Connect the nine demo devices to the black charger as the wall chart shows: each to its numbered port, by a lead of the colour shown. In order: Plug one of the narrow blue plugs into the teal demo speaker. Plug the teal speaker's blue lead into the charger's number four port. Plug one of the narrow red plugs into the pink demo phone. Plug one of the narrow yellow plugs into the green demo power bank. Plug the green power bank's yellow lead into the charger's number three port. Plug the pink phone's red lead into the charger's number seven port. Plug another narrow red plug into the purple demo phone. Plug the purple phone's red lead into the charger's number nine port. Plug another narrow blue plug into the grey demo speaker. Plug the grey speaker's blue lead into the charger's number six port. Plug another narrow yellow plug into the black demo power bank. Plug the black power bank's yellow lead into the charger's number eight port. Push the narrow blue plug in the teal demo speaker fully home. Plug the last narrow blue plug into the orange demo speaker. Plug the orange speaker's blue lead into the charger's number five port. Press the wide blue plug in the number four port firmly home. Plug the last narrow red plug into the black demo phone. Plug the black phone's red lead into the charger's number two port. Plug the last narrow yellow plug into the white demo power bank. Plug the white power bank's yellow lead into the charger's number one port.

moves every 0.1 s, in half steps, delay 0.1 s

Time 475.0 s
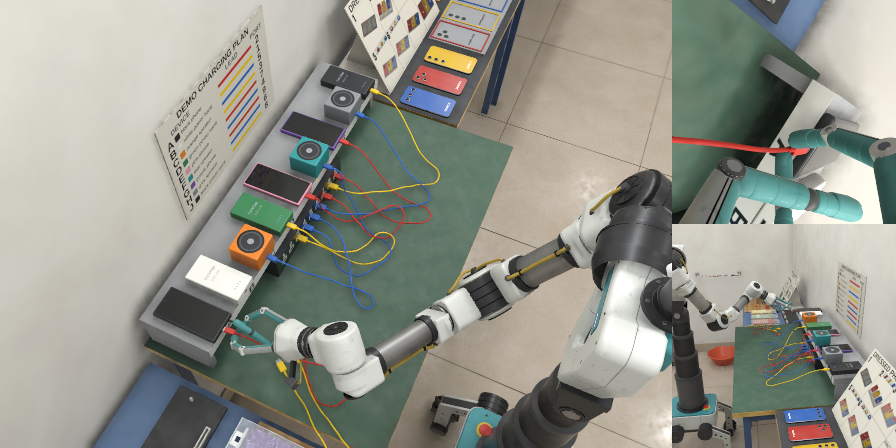C556 R442814398425557533447418523036t500553654i510505698m492504698e574796413

Ri494498499m505498499
Rm507498498
Rm508498497
Rm509499497
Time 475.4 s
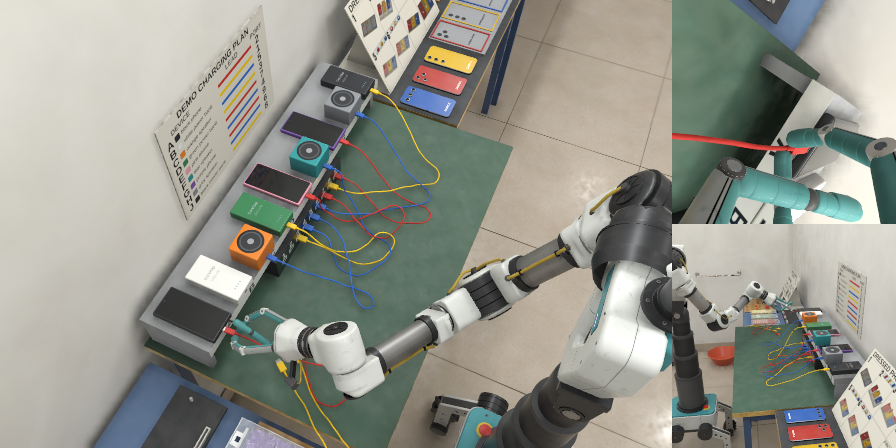C556 R442814398425557533447418523035t500553654i510504699m492503698e574796413

Rm509500497
Rm510500497
hold
hold
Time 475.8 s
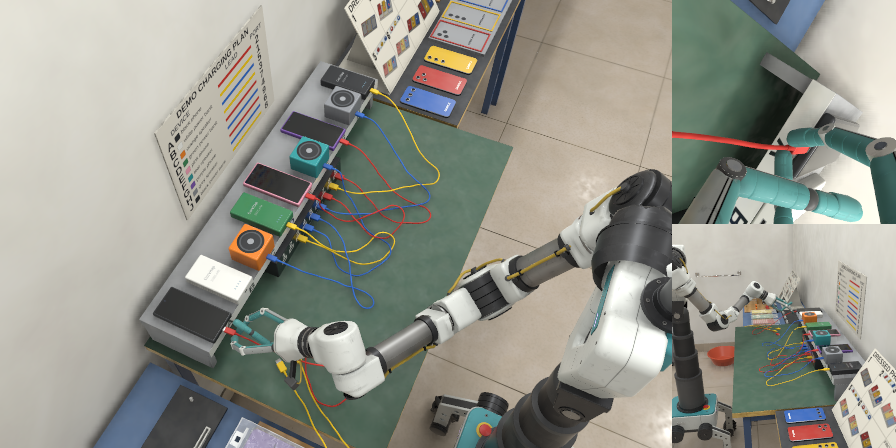C556 R442814398425557533447418523036t500553654i510504699m493504698e574796413

R501496497m511494496
R499494496500502500500m512494495
R498494497500504500500m514494494
R498494497500506500500m514495494
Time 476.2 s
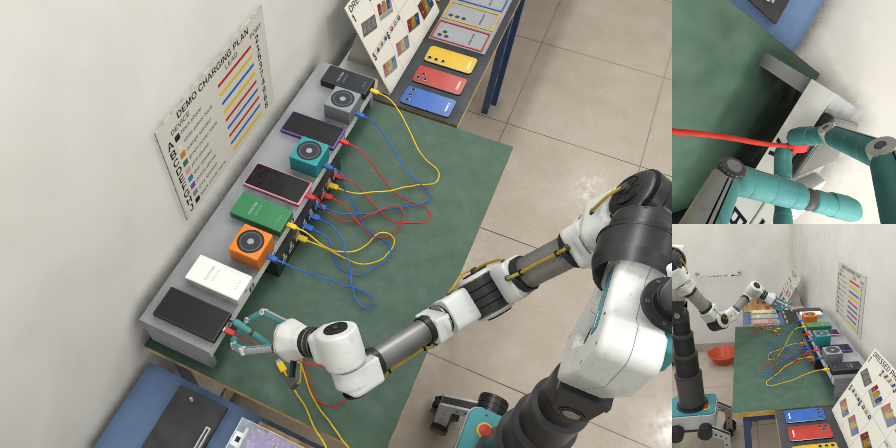C556 R441813398425558533448418524033t500553654i511503699m496501697e573796412

R498494497m514496494
R496492498500504500500m514497494
R494492502
R493494505
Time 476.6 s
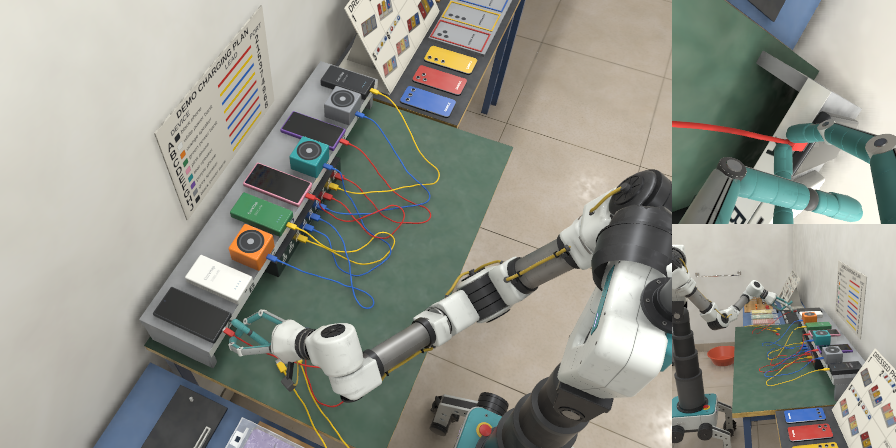C556 R441812398426558535448418525032t500553654i513501699m500499696e572795411

R493496505
hold
Rm499503502
Rm498506503
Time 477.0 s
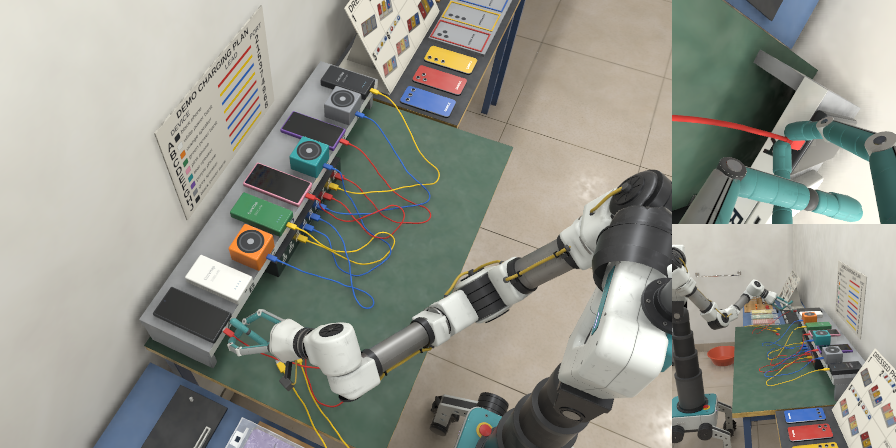C556 R440812398426558535448418525034t500553654i514499699m500498695e572795411

Rm498508503
Rm500511503
R496498505m501512503
R499498506
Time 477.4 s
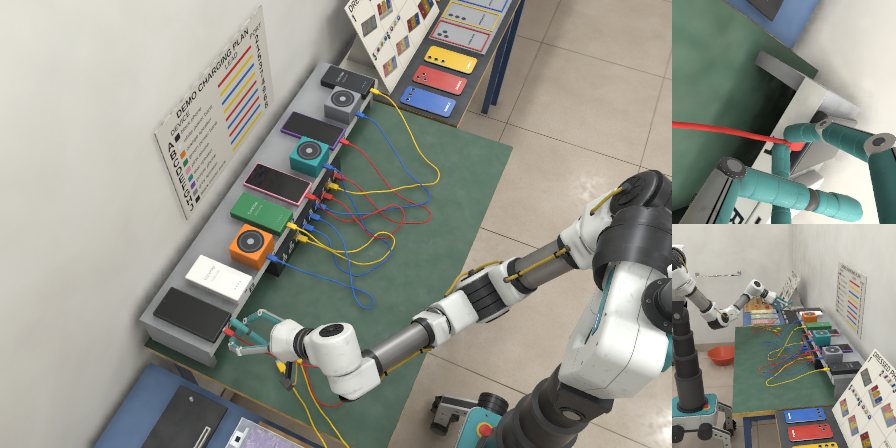C556 R441812398426558535448418525033t500553654i512500699m498498696e572795411

R502498506
R503500508
R501498509
R497498509
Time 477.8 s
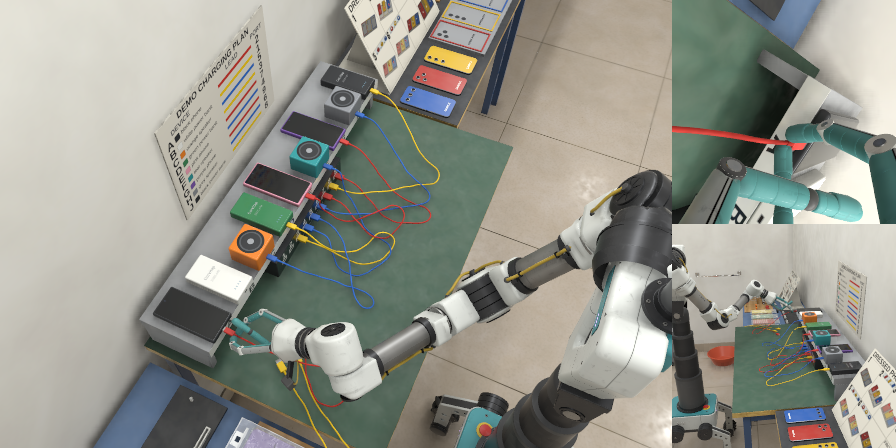C556 R442812398426558535448418525033t500553654i513501699m497501697e573796411

R492496510
R490494510
hold
hold
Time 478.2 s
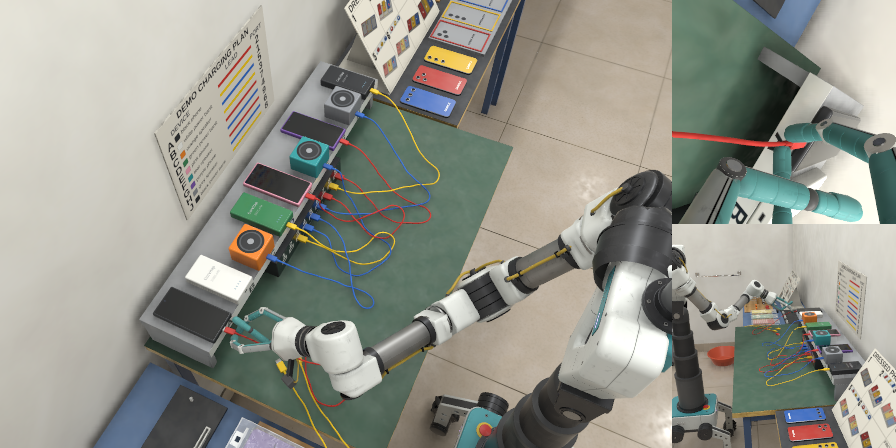C556 R441812399426558535448419525034t500553654i512499699m496500697e572795412

R492496506
hold
hold
R496496498
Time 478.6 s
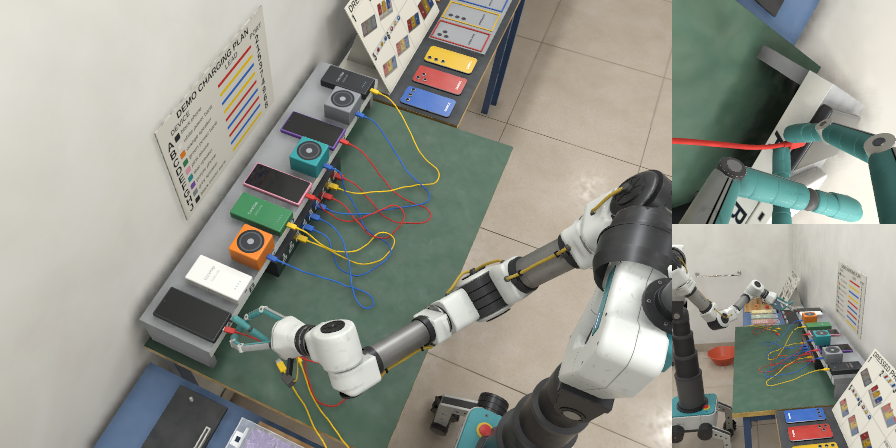C556 R441812399427558535448419525034t500553654i512500698m495500698e572795412

R497496492
R495496489
R492494491501500502500
R489492495
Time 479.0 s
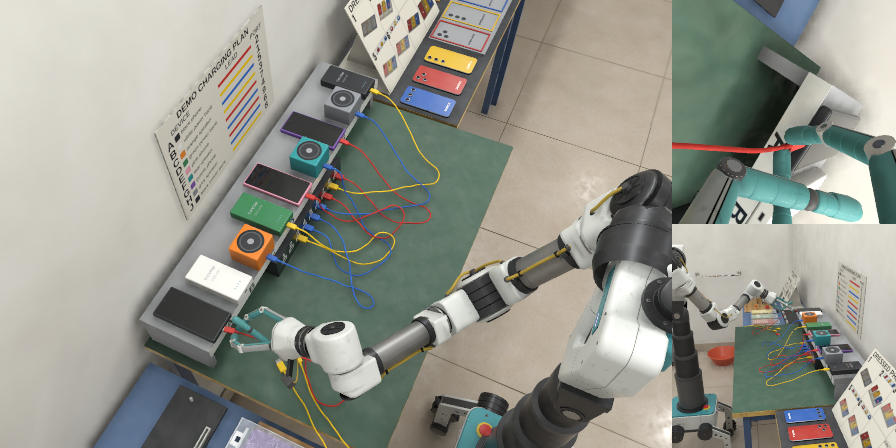C556 R441812399427558535448418525034t500553654i510501699m493501699e572795411

R486492500
Rm505507500
Ri494501499m504508501
Rm503510501
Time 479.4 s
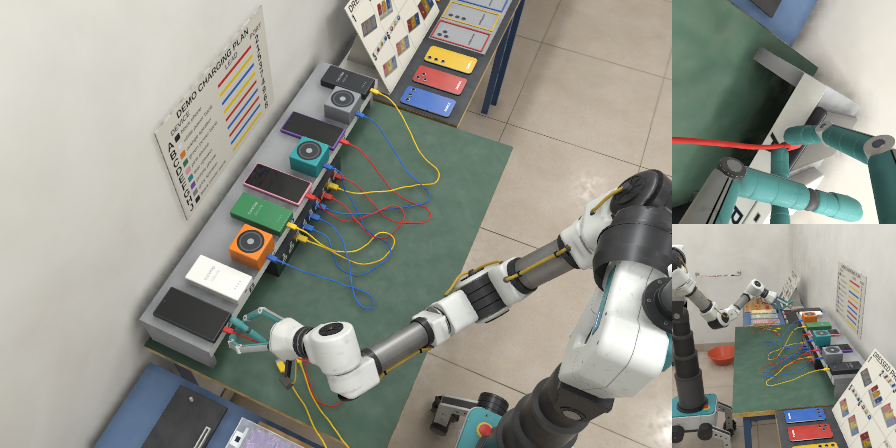C556 R440812398426558535448418525034t500553654i511500699m494499698e571795410

Ri494502499m502511502
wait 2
R497500499
R501502494
R504504492
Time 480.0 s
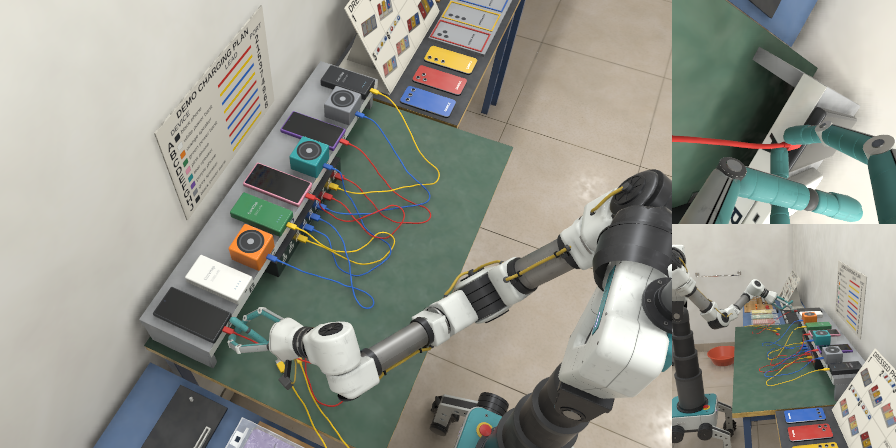C556 R441812398426558535448418525034t500553654i511501699m494500698e572795410

R508504490
Ri494498498
Rm504505500
hold
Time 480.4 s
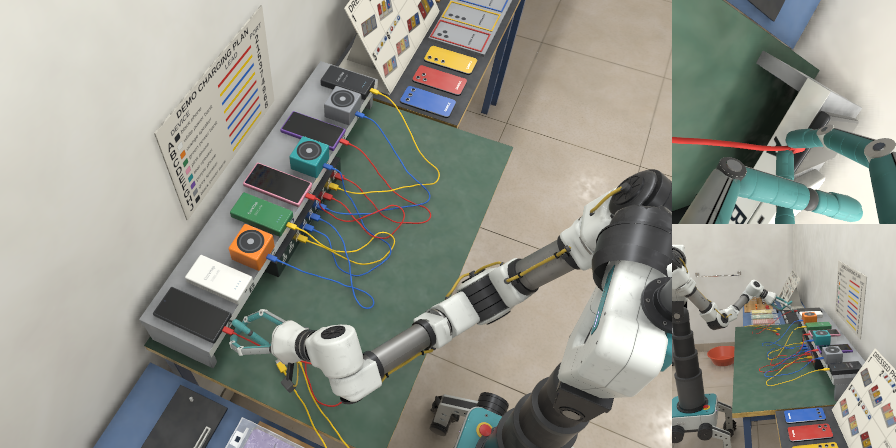C556 R441813397426557535448418525035t500553654i508503699m493505700e573795410

hold
Ri505503498m494503498
hold
Ri505503498
Ri508505501m492504501
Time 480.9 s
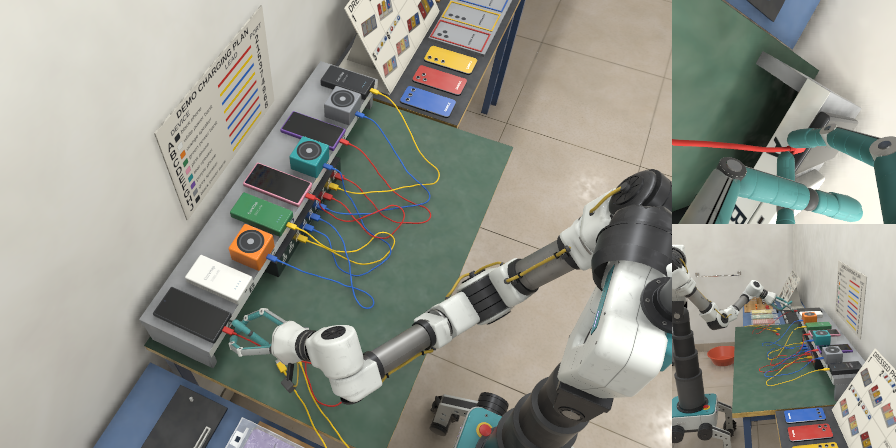C556 R441812397426557535448418525041t500553654i512506697m488508698e573795410

Ri505504502m494503501
Rm496501501
Ri500501502m500499501
hold
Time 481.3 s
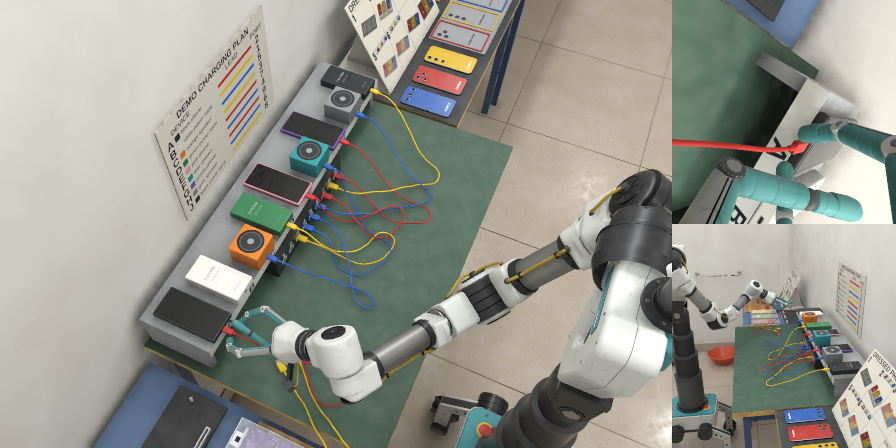C556 R441813397426557535448418525050t500553654i518510700m483510699e573796410

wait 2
R521484488
R541470479500502500500
R562466474499512498500e518512480
R571476476495524496500
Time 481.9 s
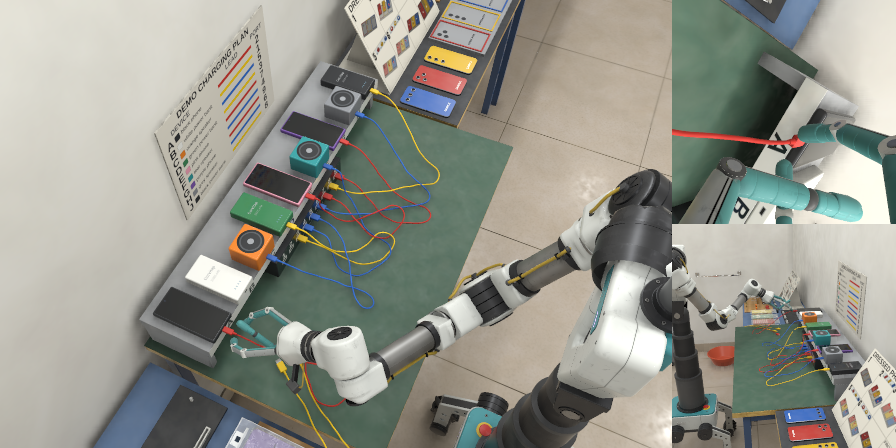C556 R447809395427558536449418526049t500553654i518510700m483510699e575797409

R562494484494534495500
R552512491493542493500
R545522498493546493500
R542526501492548491500
